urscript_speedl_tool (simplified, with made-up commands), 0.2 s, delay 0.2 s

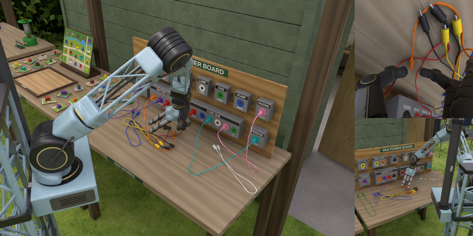R -12 941 1342, -12 97 23, -99 -9 -12, 26, tips 0 -26 158, 30 124 157, 0 23 160, -30 125 157. Base. Camera 985, 0 54 84, 100 -1 0

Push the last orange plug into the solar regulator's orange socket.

speedl(in_tool([-0.008, -0.011, 0.065, 0.02, -0.01, 0.10]), a=5)
rq_move(219)
set_thumb([0.000, 0.006, -0.003])
set_index([0.000, -0.006, 0.005])
set_middle([0.000, -0.012, -0.002])
set_ring([0.000, -0.005, 0.002])
set_base([0.000, 0.000, 0.00])
